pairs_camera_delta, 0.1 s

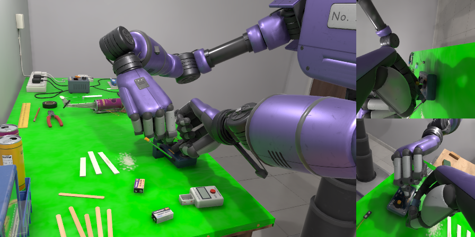R -56 69 921, 10 85 52, 54 39 -75, 8, tips 31 57 196, 31 103 198, 11 79 109, -17 76 98, -39 73 89. L -5 94 912, -74 46 49, -21 54 -82, 0, tips 37 -77 141, 30 -85 218, 11 -76 130, -17 -70 116, -39 -67 104. Camera 443, 10 -94 -33

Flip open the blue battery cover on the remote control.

R: position x=-9 y=-5 z=-7 rotation rx=+0.0 ry=-0.1 rz=+0.2 grip=-8 thumb thumb_x=+1 thumb_y=+6 thumb_z=-3 index index_x=+1 index_y=-5 index_z=-2 middle middle_x=+0 middle_y=-1 middle_z=+1 ring ring_x=+0 ring_y=+1 ring_z=+0 little little_x=+1 little_y=+0 little_z=+0 | L: position x=-3 y=+24 z=+6 rotation rx=-1.6 ry=+0.0 rz=-1.7 thumb thumb_x=+0 thumb_y=+0 thumb_z=+0 index index_x=+2 index_y=+13 index_z=-5 middle middle_x=+0 middle_y=+0 middle_z=+0 ring ring_x=+0 ring_y=+0 ring_z=+0 little little_x=+0 little_y=+0 little_z=+0
